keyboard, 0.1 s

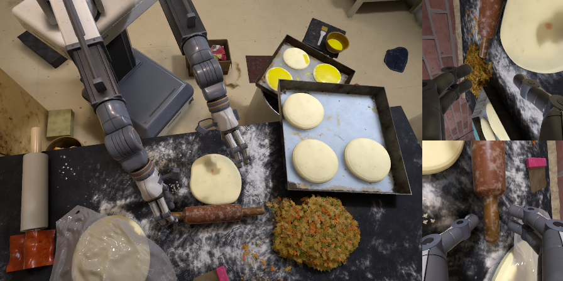R -45 734 61, 43 70 -57, 5 -65 -76, 39, tips 0 -28 145, 12 28 146, -12 28 146. L 138 679 208, 39 54 -74, -19 84 51, 55, tips 0 37 146, 12 -35 147, -12 -35 147. Camera 774, 9 93 35, 100 -9 0

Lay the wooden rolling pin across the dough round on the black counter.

R> f2 s1 x16 thumb 0 8 -2 index 0 -7 -1 middle 0 -7 -1
